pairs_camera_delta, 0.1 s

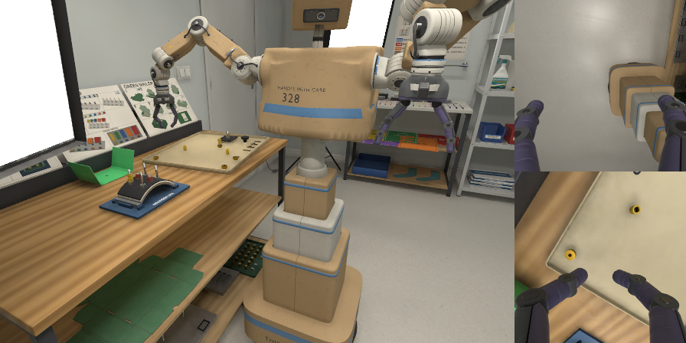R -430 -223 1408, 1 92 38, 97 -10 20, 28, tips 0 -23 146, 0 22 147. L 353 -65 668, 2 93 38, -90 -15 41, 126, tips 0 75 146, 0 -74 147. Base. Camera 485, -2 -93 -38

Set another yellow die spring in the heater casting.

R: position x=-1 y=+1 z=-2 rotation rx=+0.1 ry=+0.0 rz=-0.1 grip=+1 thumb thumb_x=+0 thumb_y=+0 thumb_z=+0 index index_x=+0 index_y=+0 index_z=+0 | L: position x=-1 y=+2 z=-2 rotation rx=+0.1 ry=+0.0 rz=-0.1 | base forward=-52 left=+1 turn_left=+0.1
